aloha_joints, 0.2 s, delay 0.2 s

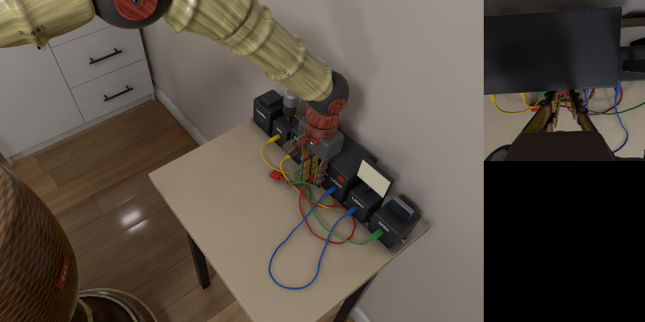R joints -18 57 21 60 1 40 -14, 737 239 58, 5 3 -100, 53 -85 0, 20. Torso joints 330. Camera 541 -319 828, 2 63 -78, 100 -5 -1
[-0.322, 0.991, 0.360, 1.039, 0.020, 0.694, -0.253, 0.15, 0.330]

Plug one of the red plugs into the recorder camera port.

[-0.320, 0.975, 0.371, 1.057, 0.022, 0.673, -0.249, 0.24, 0.330]
